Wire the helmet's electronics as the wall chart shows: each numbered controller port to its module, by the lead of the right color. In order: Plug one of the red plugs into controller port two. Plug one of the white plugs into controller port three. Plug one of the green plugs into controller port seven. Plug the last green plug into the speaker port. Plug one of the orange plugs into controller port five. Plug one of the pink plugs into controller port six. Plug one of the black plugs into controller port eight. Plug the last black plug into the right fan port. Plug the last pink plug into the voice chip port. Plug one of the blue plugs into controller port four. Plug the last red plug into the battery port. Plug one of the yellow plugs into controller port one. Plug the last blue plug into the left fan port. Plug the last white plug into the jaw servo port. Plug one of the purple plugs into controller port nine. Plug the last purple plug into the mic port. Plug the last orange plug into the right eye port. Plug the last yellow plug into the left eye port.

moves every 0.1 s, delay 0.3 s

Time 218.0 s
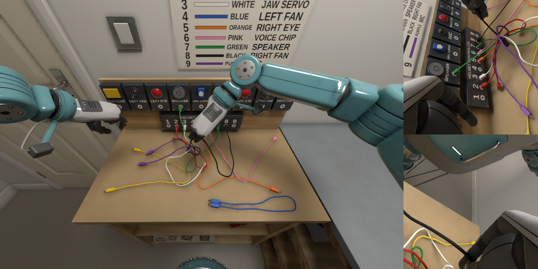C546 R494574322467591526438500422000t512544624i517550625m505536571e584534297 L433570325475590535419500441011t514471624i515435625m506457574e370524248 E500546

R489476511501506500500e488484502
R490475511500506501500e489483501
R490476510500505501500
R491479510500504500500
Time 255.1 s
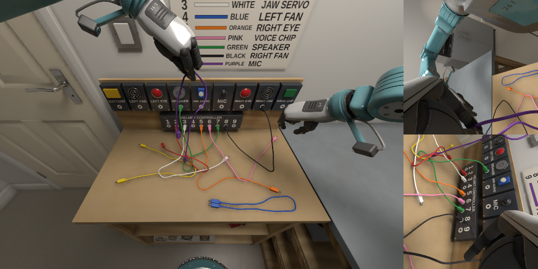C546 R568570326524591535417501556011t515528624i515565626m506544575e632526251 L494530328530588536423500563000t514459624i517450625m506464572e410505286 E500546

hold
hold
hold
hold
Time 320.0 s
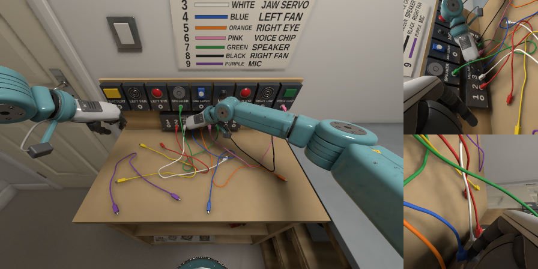C546 R491605365490579561401500484000t519543623i516563627m506535572e573555297 L433570325476591534419500441011t515472624i515435626m507457574e370522249 E500546

Rt500516493i503480493
Rt500506498i501493498
Rt500499500i500501500
R502502504500502500500t499498500
R501501502500502500500t499497500i500500499
R500501499t500497500i500501499
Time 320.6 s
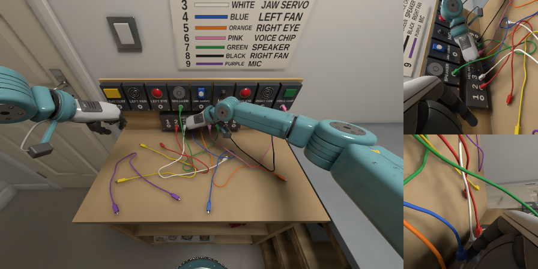C546 R491605366490579561401500484000t520543622i516564627m506535572e573555297 L433570325476591534419500441011t515472624i515435626m507457574e370522248 E500546

R499501496500504499500t500496500i500503499
R497501493500507500500i499503500
R495499492500509500500t499496500i499501500m500501500
R495499492500509500500t498495501i500497500m500504501
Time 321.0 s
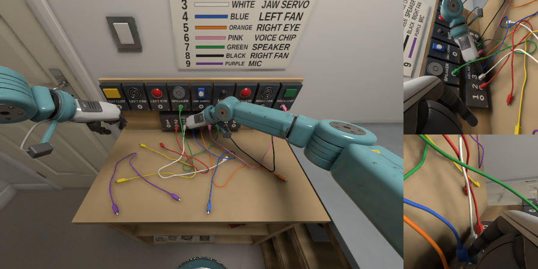C546 R491605366492579561401500487000t519540623i516567626m506535572e573555297 L433570325476591534419500441011t515472624i515435626m507457574e370522248 E500546

R496500494t497495502i500496500m501503501e500498501
R499501498500502500500
R500500500i500498500m500502500
Rt499499500i500498499m500502500
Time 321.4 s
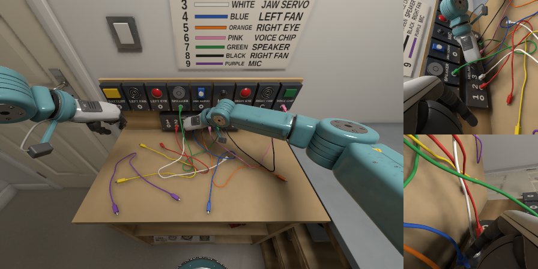C546 R490605363499579561400500499003t518534623i515567626m506538572e574554297 L433570325476591534419500441011t515472624i515435626m507457574e370522248 E500546

Rt499499500
Rm500502500
R500501501
R500502501500499501500
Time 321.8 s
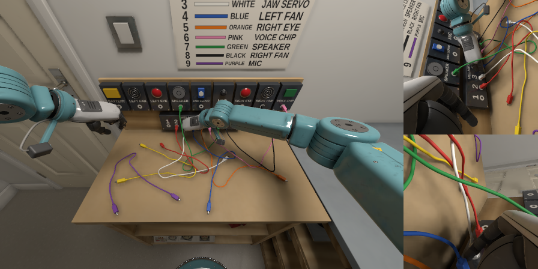C546 R490605362500579562400500499006t516531624i515564625m507540572e574554297 L433570324476591534419500441011t515472624i515435626m507457574e370522248 E500546

R500502501m500501501
R500501501500500500500
Rm500501501
Rm500501501
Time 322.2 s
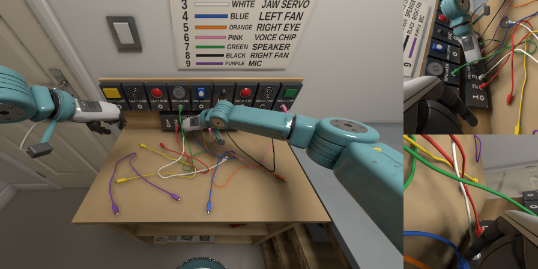C546 R490606363499579562400499499006t516531624i515564625m507542572e574554297 L433570324476591534419500441011t515472624i515435626m507457574e370522248 E500546

hold
Rm500501501
Rt500503500i500498500
Rt499505500i500496500
Ri500496500
Rt500505500i501495500
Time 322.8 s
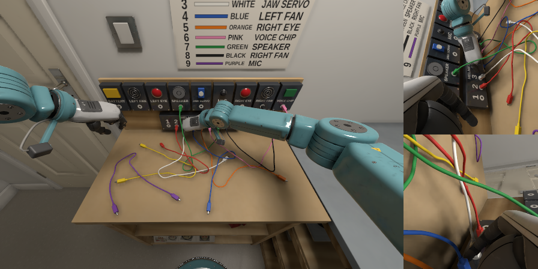C546 R489606363499579561400500499007t516532624i515564625m507543574e573554297 L433570324476591534419500441011t515472624i515435626m507457574e370522248 E500546

Rt500500499i500495500
Rt501505499i501496499
Rt501516494i502486494m500500498
Rt503526489i504478489m500500497
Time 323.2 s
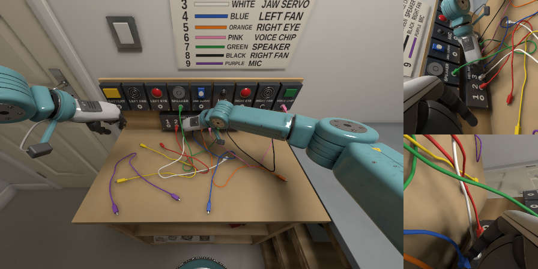C546 R489606363499579561400500499001t515535625i516560626m507543574e573554297 L433570324475591534419500441011t515472624i515435626m507457574e370522248 E500546

Rt503528487i505475488m500500497
Rt503527488m500500497
R499500499m500500497
Rm500500497
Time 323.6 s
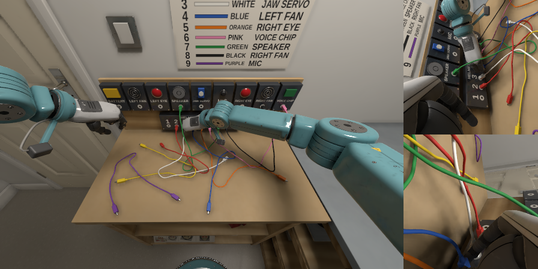C546 R490606363499579562400500499000t515537624i518558625m507543572e573554297 L433570324475591534419500441011t515472624i515435626m507457574e370522248 E500546

Rm500500497
Rm499495500
hold
hold
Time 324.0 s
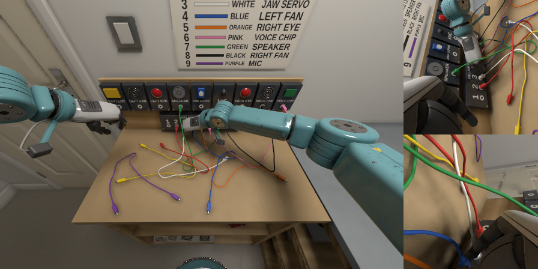C546 R490606363499579561400500499000t515537624i516558625m507544568e573554297 L433570324475591534419500441011t515472624i515435626m507457574e370522248 E500546

Rm499497502
Rm500497503
hold
hold
hold
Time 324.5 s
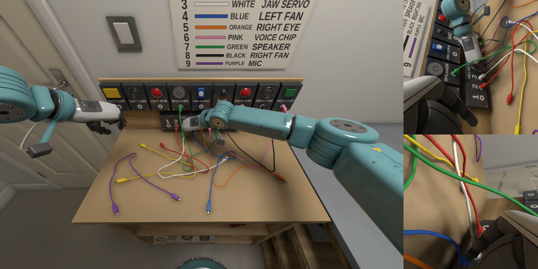C546 R490606363499579561400500499000t515537624i516558625m506536571e573554297 L433570324475591534419500441011t515472624i515435626m507457574e370522248 E500546

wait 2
R501499504500499500500
R503499507500498500500
R504498509501497500500
R504499509
R504499509
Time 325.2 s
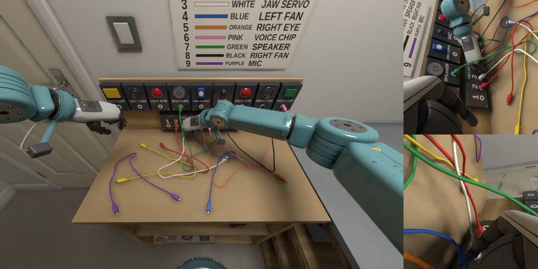C546 R490605363497579561400500496000t516538624i516558625m506536572e573554298 L433570325476591534419500441011t515472624i515435626m507457574e370522248 E500546

R503499508
hold
hold
R503500508
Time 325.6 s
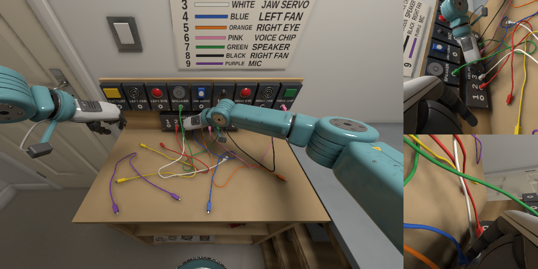C546 R490605364496579561400499495000t517538624i516558625m506536572e573554298 L433570325476591534419500441011t515472624i515435626m507457574e370522248 E500546

hold
R504501508500500500500
R503501506
R503501506
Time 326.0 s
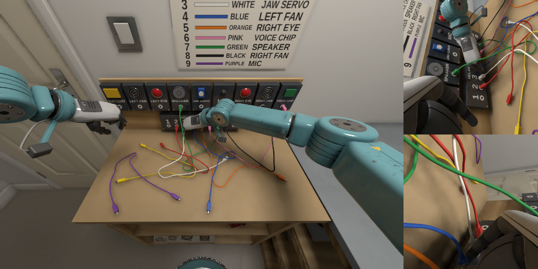C546 R490605365497579561400500495000t517538624i516558625m506536572e573553298 L433570325476591534419500441011t515472624i515435626m507457574e370522248 E500546

R502501506
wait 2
R501501502501502499500
R499501498501503499500
R499500498501503500500
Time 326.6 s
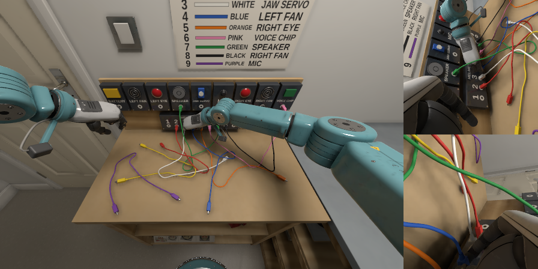C546 R490605365496579561400499494000t517538624i516558625m506536572e572553298 L433570325475591534419500441011t515472624i515435626m507457574e370522248 E500546

hold
hold
hold
hold
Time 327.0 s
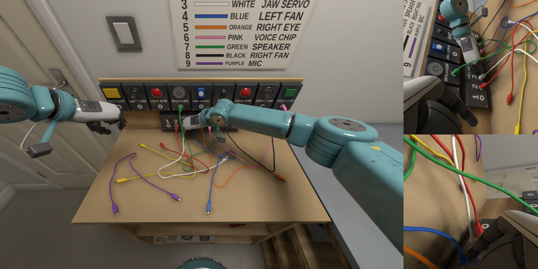C546 R490605364498579562400500498000t516538624i516558625m506536572e573554298 L433570324475591534419500441011t515472624i515435626m507457574e370522248 E500546

hold
R499500499
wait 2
Rt501514495i502487495
Rt501500500i500499500
R500500498t500499500i500501500
Rt500499500i500502500
Rt500499500i500502500
Rt500498500i499502500
